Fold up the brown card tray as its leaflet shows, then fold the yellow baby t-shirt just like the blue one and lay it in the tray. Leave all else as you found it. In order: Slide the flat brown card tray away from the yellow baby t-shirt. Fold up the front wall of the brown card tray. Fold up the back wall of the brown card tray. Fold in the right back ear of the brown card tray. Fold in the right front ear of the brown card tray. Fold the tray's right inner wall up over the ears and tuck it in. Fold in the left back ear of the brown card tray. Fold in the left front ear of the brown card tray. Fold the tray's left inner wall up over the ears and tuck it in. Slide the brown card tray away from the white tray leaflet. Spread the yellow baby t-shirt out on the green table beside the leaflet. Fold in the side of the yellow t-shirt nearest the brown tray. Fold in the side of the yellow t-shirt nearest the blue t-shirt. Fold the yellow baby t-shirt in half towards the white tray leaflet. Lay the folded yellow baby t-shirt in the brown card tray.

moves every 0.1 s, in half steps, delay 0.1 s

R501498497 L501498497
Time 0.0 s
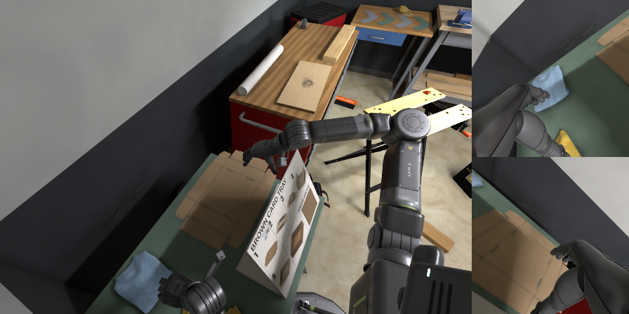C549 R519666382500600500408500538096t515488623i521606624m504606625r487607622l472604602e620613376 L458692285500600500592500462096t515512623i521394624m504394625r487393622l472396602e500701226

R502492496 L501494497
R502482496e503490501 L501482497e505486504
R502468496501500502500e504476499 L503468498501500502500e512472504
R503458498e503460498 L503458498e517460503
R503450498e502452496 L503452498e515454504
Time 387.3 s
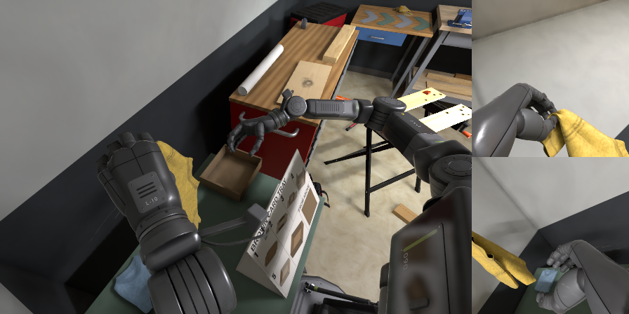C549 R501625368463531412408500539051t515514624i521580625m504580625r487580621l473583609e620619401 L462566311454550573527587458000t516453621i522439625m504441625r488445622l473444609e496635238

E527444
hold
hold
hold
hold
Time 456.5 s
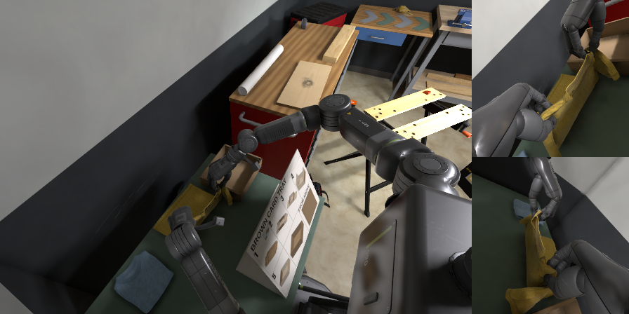C549 R480685372489599491412486455000t516545622i522559625m504554623r487553622l473555609e579617400 L457685333500599512543510410000t515453621i520441625m504443624r488446622l473444609e509668248

R463458513497504507500 L465460512508498502500e449468489
R452448517496506509500 L454450516509498504500e437456489
R454452516496506509500 L456452515509498504500e442456489
R457452517496506509500 L456450515511498503500e444452489
R457452517496506509500 L457450514511496503500e447450490
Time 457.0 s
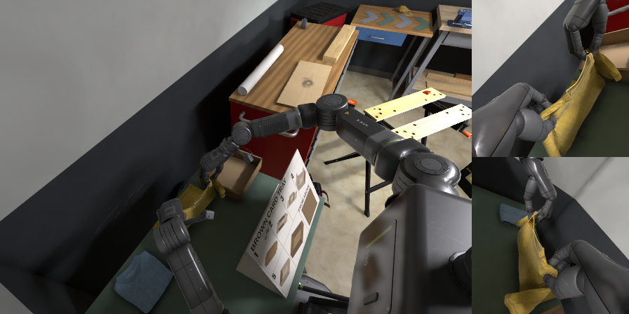C549 R469674376482598488411479459000t516546622i522558625m504554623r487553622l473555609e574615399 L447675338498598518544517412000t515453621i520441625m504443624r488446622l473444609e495657245

R454452514496508509500 L457452510512496504500e451454485
R450456510497508511500 L454458505513494506500e459460483
R450458507496506512500 L452460501515494505500e473470491
R449458505496506512500 L454458502516494507500e484478500
R450462507496506512500 L454460502516494507500
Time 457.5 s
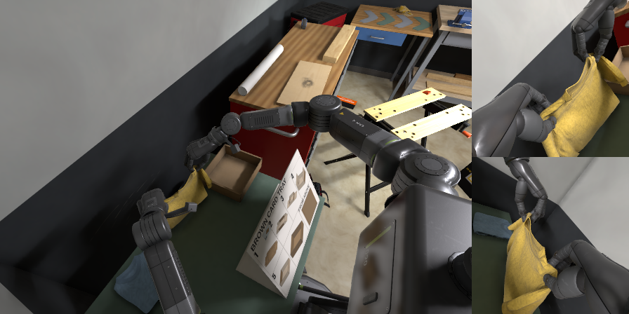C549 R456663380473595485411469466000t516546622i522558625m504554623r487553622l473555609e566615396 L435663341493595529547529416000t515453621i520441625m504443624r488446622l473444609e486648242

R452460506496506512500 L455460499516494507500
R461474486498504508500 L464472482
R469484465499502505500 L473484463505500504500
R475490455500500504500 L475490452504500502500
R476490454500500504500 L478492452
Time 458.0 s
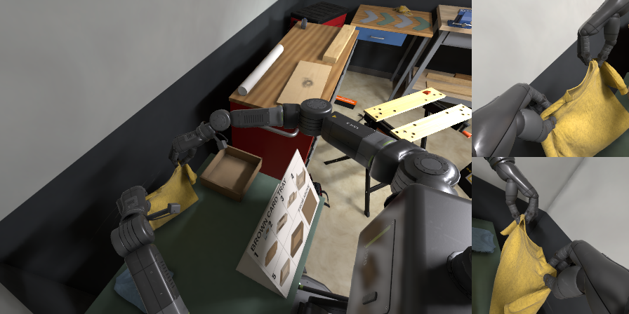C549 R445657377465592484413462470000t516546622i522558625m504554623r487553622l473555609e559615392 L424657337487592537547539421000t515453621i520441625m504443624r488446622l473444609e483646238

R476490456 L477492455504500502500
R478492460499500503500e475490485 L479494459
R486494473 L488494472
hold
hold
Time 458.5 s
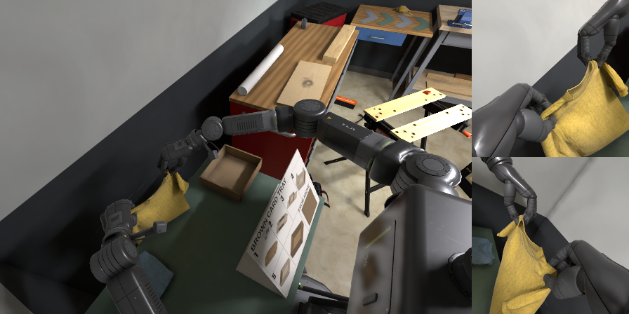C549 R439655368463591483414460470000t516546622i522558625m504554623r487553622l473555609e554613389 L419655328486591539547541422000t515453621i520441625m504443624r488446622l473444609e482646233

hold
L503498501
hold
R503498498
hold
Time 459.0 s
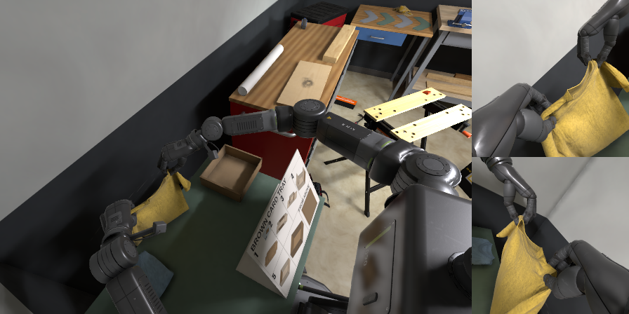C549 R439655368463591483414459470000t516546622i522558625m504554623r487553622l473555609e554613389 L419655328486591539547541422000t515453621i520441625m504443624r488446622l473444609e482646233

hold
hold
hold
hold
hold
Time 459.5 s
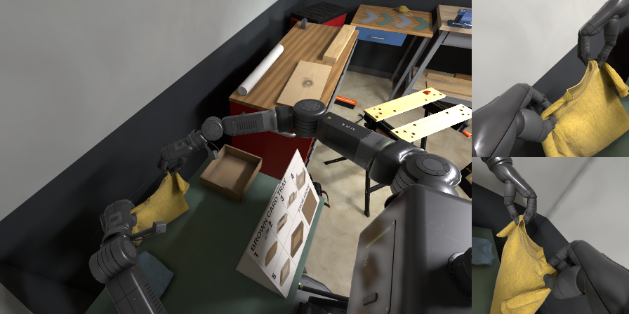C549 R439655368463591483414459470000t516546622i522558625m504554623r487553622l473555609e555613389 L419655328486591539547541422000t515453621i520441625m504443624r488446622l473444609e482646233

hold
hold
hold
hold
hold
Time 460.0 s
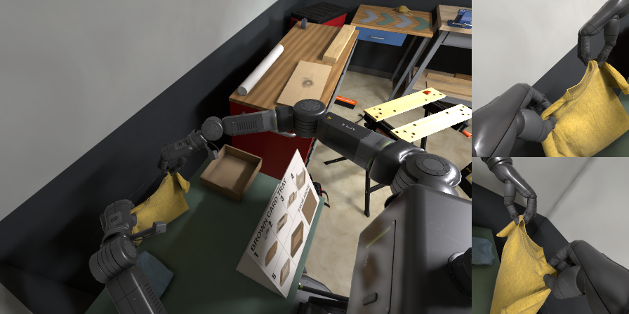C549 R439655368463591483414459470000t516546622i522558625m504554623r487553622l473555609e555613389 L419655328487591539547541422000t515453621i520441625m504443624r488446622l473444609e482646233

hold
hold
hold
hold
hold
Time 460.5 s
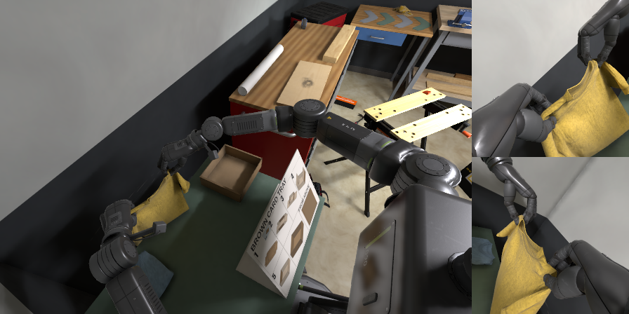C549 R439655368463591483414459470000t516546622i522558625m504554623r487553622l473555609e555613389 L419655328487591539547541422000t515453621i520441625m504443624r488446622l473444609e482646233

B499498500
B494489500
B488478500
B486472500
B488476500
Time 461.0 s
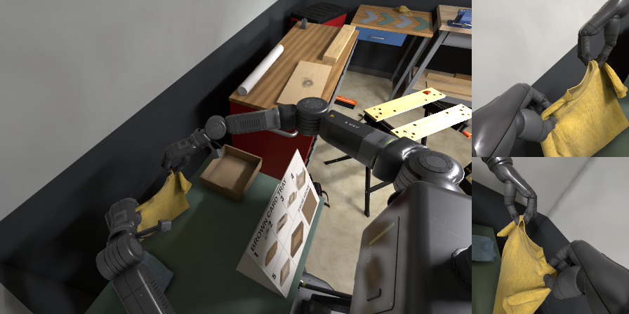C549 R446655373463592484414460469000t516546622i522558625m504554623r487553622l473555609e562613395 L426655333487591539547541422000t515453621i520441625m504443624r488446622l473444609e490646238

B494488500
hold
hold
hold
hold
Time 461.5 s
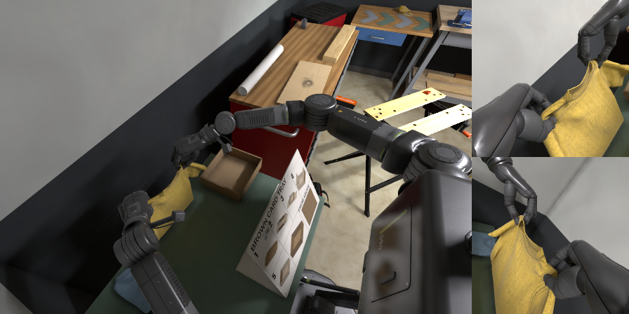C549 R447656374463592483414460469000t516546622i522558625m504554623r487553622l473555609e563613396 L427656334487591539548541422000t515453621i520441625m504443624r488446622l473444609e492646240

hold
hold
hold
hold
hold
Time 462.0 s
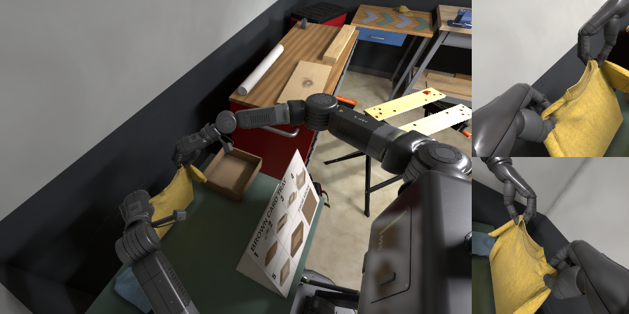C549 R449655376463591483414459470000t516546622i522558625m504554623r487553622l473555609e564614397 L429655336486591539547541422000t515453621i520441625m504443624r488446622l473444609e492646240

R500498496
hold
R506498499 L506498499
R516512492501498495500 L515512493493500497500
R527528483504496488500 L527528486485502495500
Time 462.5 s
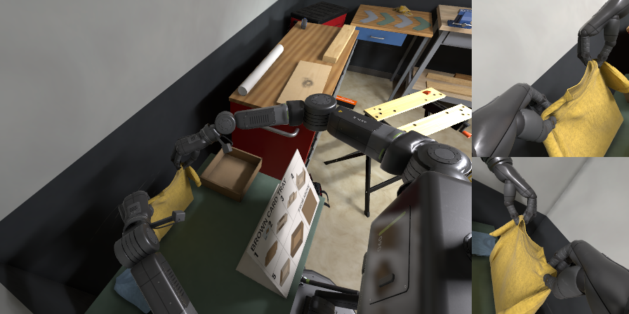C549 R450656375464592483413461469000t516546622i522558625m504554623r487553622l473555609e565613397 L430656335487592538548539421000t515453621i520441625m504443624r488446622l473444609e492647240

R534536479506496487500 L532538483482502494500
R534538479506496487500 L533540482482502494500
R536538478507496484500 L533538482483502492500
R536538478507496484500 L535538484483502492500
R532536480504494488500 L533536485484502496500
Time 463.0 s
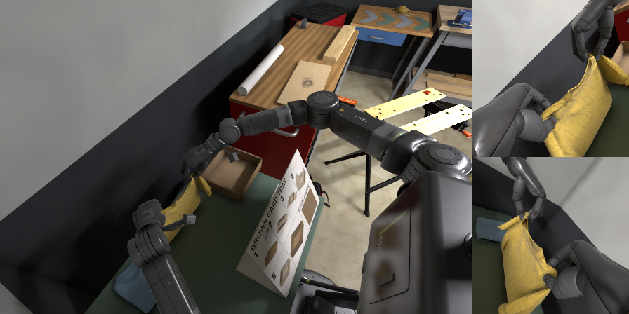C549 R459667370477597488410474464000t516546622i522558625m504554623r487553622l473555609e567612398 L439667330494597523548523415000t515453621i520441625m504443624r488446622l473444609e494649237

R533536482503494489500e504498502 L534532486485502498500
R535534484503496489500e504498502 L532530487486504497500
R534532486504496491500e507504503 L532530487487504498500
R533534485502494492500e505510501 L532530487487502498500
R535536484501494490500 L532532487487502498500
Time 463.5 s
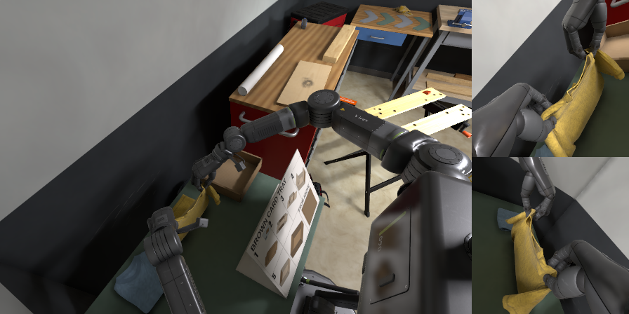C549 R468677366487599489410484459000t516546622i522558625m504554623r487553622l473555609e568613399 L447677327496599510546511412000t515453621i520441625m504443624r488446622l473444609e496652235

R533536485503496489500 L532528487489504497500
R533538485504498488500 L532528487491504496500
R533536485503500489500 L533526489491504496500
R532536487503500489500 L533524489491504496500
R521524492 L522516494
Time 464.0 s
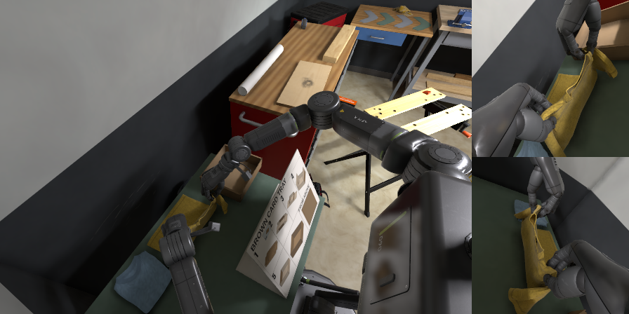C549 R477688362497600491410494458000t516545622i522559625m504554623r487553622l473555609e569614400 L456684324499600501543501410000t515453621i520441625m504443624r488446622l473444609e498655233

L510504497499502498500
hold
hold
hold
L501498497
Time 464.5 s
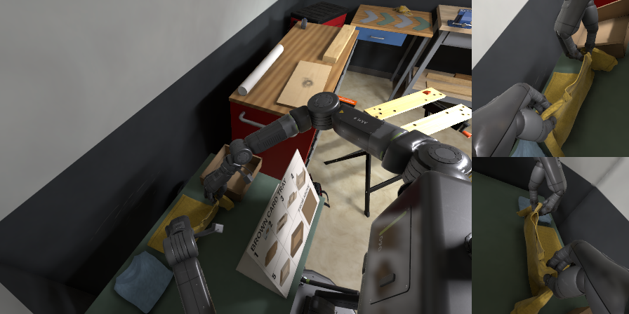C549 R478689362498600491410495457000t516545622i522559625m504554623r487553622l473555609e569615399 L457685324500600500543500409000t515453621i520441625m504443624r488446622l473444609e498655233

hold
hold
hold
hold
R503498498
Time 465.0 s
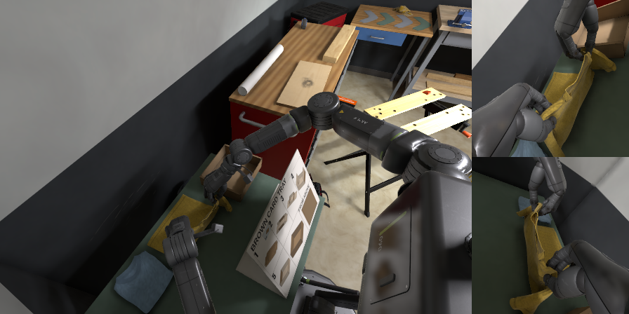C549 R478689362498600491410495457000t516545622i522559625m504554623r487553622l473555609e569615399 L457685324500600500543500409000t515453621i520441625m504443624r488446622l473444609e498655233

hold
hold
hold
hold
hold
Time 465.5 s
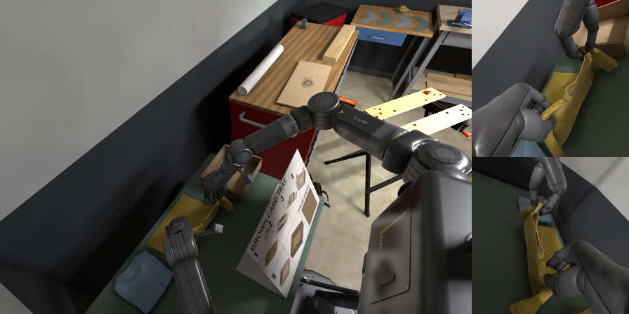C549 R478689362498600491410495457000t516545622i522559625m504554623r487553622l473555609e569615399 L457685324500600500543500409000t515453621i520441625m504443624r488446622l473444609e498655233

hold
hold
hold
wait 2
Le510512513
Le522524524
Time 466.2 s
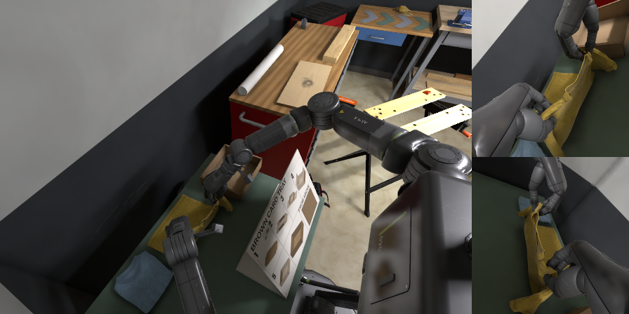C549 R478689362498600491410495457000t516545622i522559625m504554623r487553622l473555609e569615400 L457685324500600500543500410000t515453621i520441625m504443624r488446622l473444609e499656233

L502498499e530530531
Le532528534
Le525520529
hold
hold
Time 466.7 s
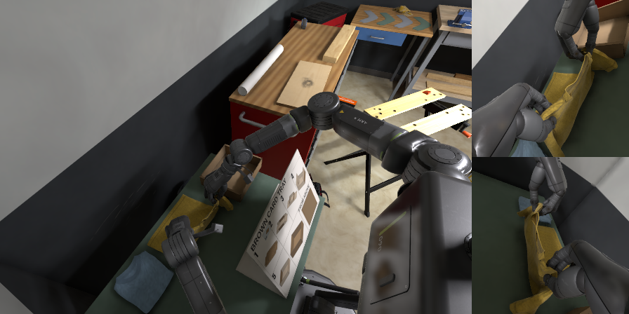C549 R478689362498600491410495457000t516545622i522559625m504554623r487553622l473555609e569615400 L457685324500600501542500409000t515453621i520441625m504443624r488446622l473444609e506662240

hold
hold
hold
R504508491501502495500e486496492 L506502491497502499500
R506520482501504490500e478498487 L510506485495502499500
R505526478501504490500e477502486 L509508480495504499500
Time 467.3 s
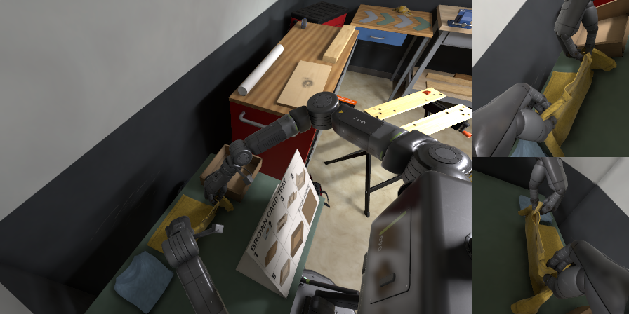C549 R478691360502600491409498459000t516545622i522558625m504554623r487553622l473555609e567614398 L458686322501600498542498409000t515453621i520441625m504443624r488446622l473444609e506662239

R508526479501506490500 L509508480495504499500
R508524479499506491500 L510506482495504499500
R508526479498504489500 L510508482493504497500
R508528479500504488500 L510508482493504497500
R506524480501506490500 L510508482
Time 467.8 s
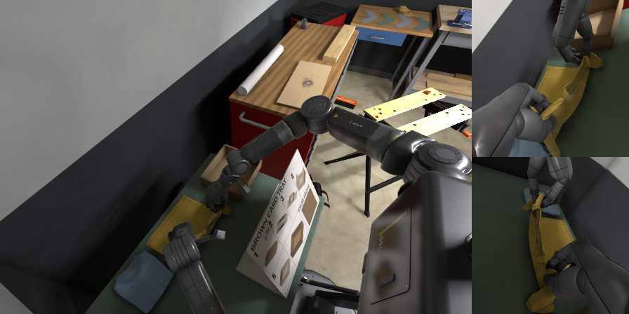C549 R480699355511599491407507463000t516546622i522558625m504554623r487553622l473555609e563616395 L460689318502600493538492408000t515453621i520441625m504443624r488446622l473444609e506663236

R508522479501504490500 L511510479496502498500
R512518477501504490500 L510514478493504497500
R512516477501504490500 L510514478493504497500
R509516476499504491500 L510512478495504499500
R509518476499504491500 L513512478495504499500
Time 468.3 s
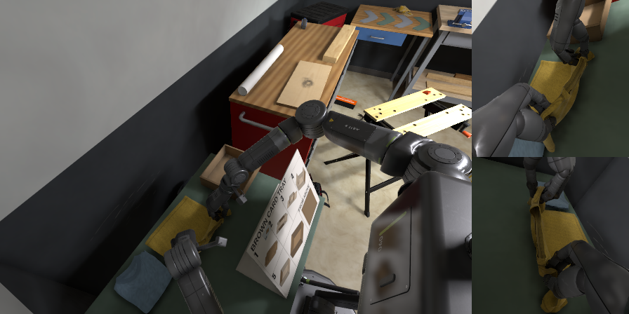C549 R483704349519598490407515467000t516546622i522558625m504554623r487553622l473555609e559617391 L462693312504599488535487407000t515453621i520441625m504443624r488446622l473444609e507664232

R509518476501504490500e480504482 L513514478493504497500
R510516478501504490500e483502484 L512514477493504497500
R508514479499504491500e483504484 L508512479
R508510486 L506506487497502499500
hold
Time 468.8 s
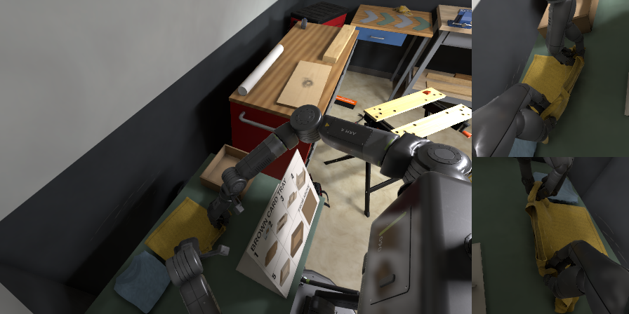C549 R485709344527596489407522470000t516546622i522558625m504554623r487553622l473555609e555618388 L465697307506598484532483407000t515453621i520441625m504443624r488446622l473444609e508665229

R502496499500500500500
hold
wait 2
R503498501
hold
hold
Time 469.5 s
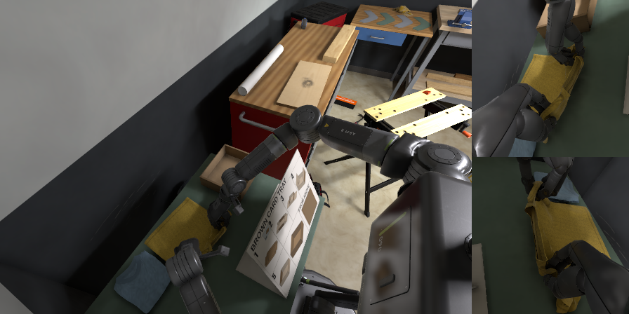C549 R485709344527596489407522470000t516546622i522558625m504554623r487553622l473555609e555618388 L465696307506598483532482407000t515453621i520441625m504443624r488446622l473444609e508665229

hold
R508502498501500497500 L505506497499502498500
R513504494501500495500 L510516494
R518506491502502492500 L513522490498504497500
R518504491502502492500 L514522489498504497500
R518504491500502493500 L513522490498504497500
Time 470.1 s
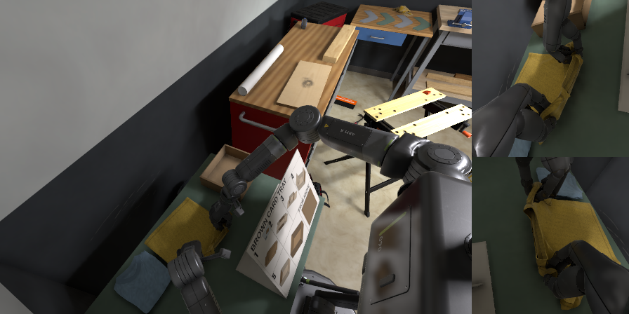C549 R488710343532594490408528471000t516546622i522558625m504554623r487553622l473555609e554618387 L467701305507598482529480406000t515453621i520441625m504443624r488446622l473444609e509666228

R516504492500500493500 L513522490496504498500
R518506491500500493500 L513522490496504498500
R516504492500502493500 L513522490498504497500
R518504491502502492500 L515520491498504497500
R517502490502500492500 L515518491497502495500
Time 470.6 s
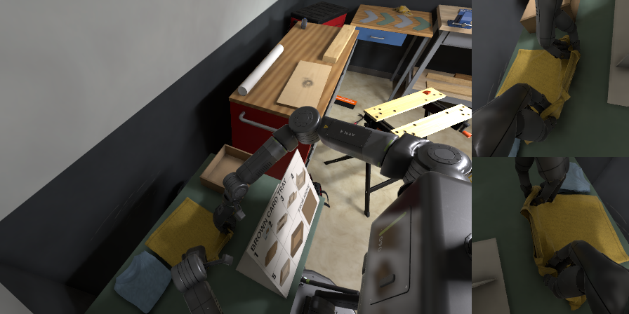C549 R492712341538592490410534472000t516546622i522558625m504554623r487553622l473555609e554619387 L470707303510597479525477406000t515453621i520441625m504443624r488446622l473444609e511667226

R516502488502500492500 L514518492495502496500
R516504488500500493500 L513520490495502496500
R517504490500500493500 L515518491496502498500
R516502492500500493500 L514516492498502497500
R510500494 L509510495
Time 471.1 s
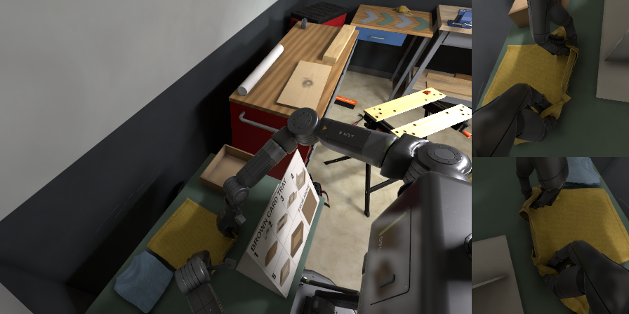C549 R496713338544589490413540473000t516545622i522558625m504554623r487553622l473555609e553619386 L474712301513596476523473406000t515453621i520441625m504443624r488446622l473444609e513668225

hold
hold
hold
L502496499
hold
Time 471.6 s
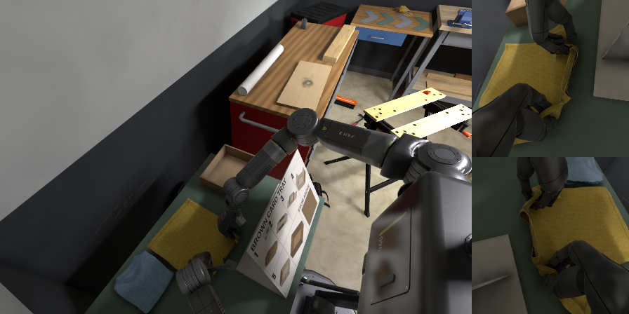C549 R497713338545589490413541473000t516545622i522558625m504554623r487553622l473555609e552619385 L474713300513596476522473406000t515453621i520441625m504443624r488446622l473444609e513669225

Rt502519491 Lt503486493i500513495
Rt501511495i499489496m500499500r500501500l500501500 Lt502490496i500511496m500503499
R503496501t500497500i499497499m500503501r500505500l500505500 Lt502492497i500510497
Rt499489502i499501500m500505502r500507500l500506500 L502496499t501498499i500507498m500501500r500498500l500498500
R502496499t499488503m500506502l500506500 Lt500507502i500502499m500499500r500495500l500495500
Rt499489502 Lt500512503i500499500m500498501r500494500l500494500
Rt500493501i500503500m500504500r500504500l500504500 Lt500514503i500497500m500495501r500493500l500494500
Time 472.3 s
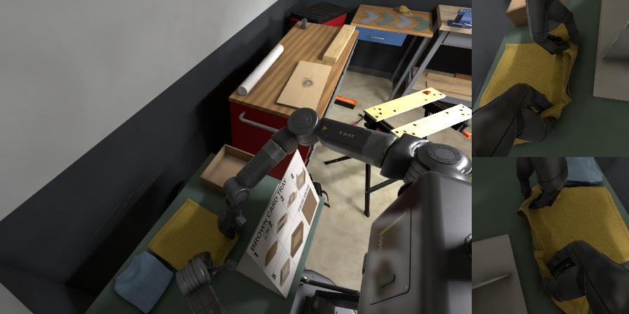C549 R497713338545589490413541473009t515535624i521559625m504559625r487559621l473561609e553619386 L474713300513596476522473406000t515457622i521442625m504442624r488443622l473441609e513668225

R502496499t500497500 Lt500511502i500495501l500495500
L503496501t500505501i500497500
hold
Rt500498500i500503500m500503500r500503500l500503500 Lt500502500i500497500m500497500r500497500l500497500
hold
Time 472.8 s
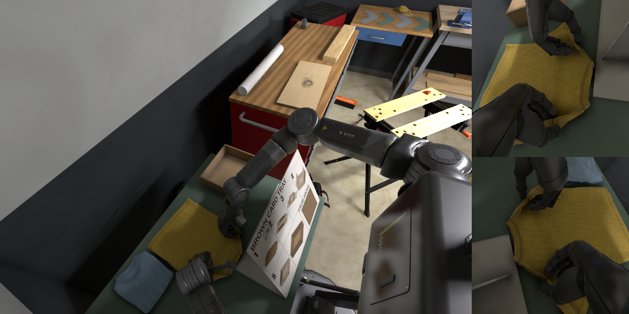C549 R497713338545589490413541472016t515531624i521562625m504562625r487563621l473564610e553619386 L474712300513596476522473406016t515469625i521438625m504438625r488438622l473435609e513668225

R502496499 L502496499i500498500
Lt500501500
Rt500497500i500503500m500503500r500503500l500503500 Lt500503500i500498500m500497500r500497500l500497500
R503496501 L502496499
R503494501t500496500i500504500m500503500r500503500l500504500 L501494497t500503500i500497500r500497500
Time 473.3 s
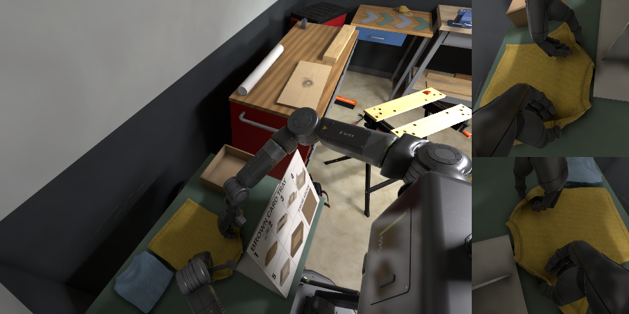C549 R497712338545589490413541472024t515528624i521566625m504567625r487567621l473569610e553619386 L474712300513596476522473406024t515472625i521434625m504433625r488433622l473431609e513668225

R501492502t500496500i500503500m500503500r500503500l500503500 Lt500504500i500496500m500497500r500497500l500497500
R501492502t500496500i500503500m500503500r500503500l500504500 L502494499i500497500
R503492501t500496500i500504500m500504500r500504500l500504500 L502494499t500505500i500495500m500495500r500495500l500495500
Rt500497500 L500492500t500503500i500498500m500498500r500497500l500498500
R503494501t500495500i500505500m500505500r500505500l500504500 L501492497t500505500i500495500m500495500r500495500l500495500
